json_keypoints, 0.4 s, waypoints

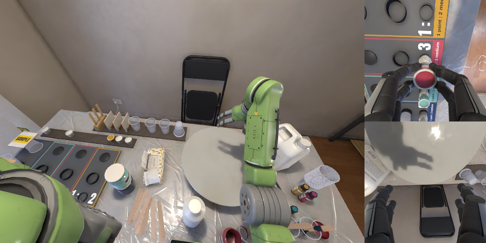R 553 -170 304, 34 2 -94, 0 100 2, 126, tips 18 -74 147, 18 74 147, -18 74 147, -18 -74 147. L 210 682 136, 0 0 -100, -100 0 0, 14, tips 19 14 146, 18 -16 145, -18 -17 146, -18 16 146. Base. Camera 110 13 788, 65 9 -75, 14 -99 0
{"right": {"points": [511.9, -172.2, 416.4, 553.1, -243.3, 302.4, 552.7, -97.2, 304.9], "thumb": [18.4, -73.8, 146.7], "index": [18.4, 73.7, 146.7], "middle": [-18.4, 73.7, 146.7], "ring": [-18.4, -73.7, 146.7]}, "left": {"points": [209.9, 681.8, 256.0, 192.9, 681.7, 136.0, 227.1, 681.8, 136.0], "thumb": [19.1, 14.4, 145.9], "index": [18.4, -15.8, 145.4], "middle": [-18.4, -16.6, 145.8], "ring": [-18.4, 15.9, 145.5]}, "base": [0.0, 0.0, 0.000]}

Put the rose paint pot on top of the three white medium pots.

{"right": {"points": [512.1, -172.5, 416.4, 553.2, -243.5, 302.3, 552.8, -97.4, 304.9]}, "left": {"points": [210.1, 682.4, 246.4, 200.1, 683.0, 126.4, 220.1, 683.0, 126.4], "thumb": [18.9, 9.3, 144.2], "index": [18.4, -8.0, 142.7], "middle": [-18.4, -9.0, 143.7], "ring": [-18.4, 8.4, 142.7]}, "base": [0.0, 0.4, 0.000]}
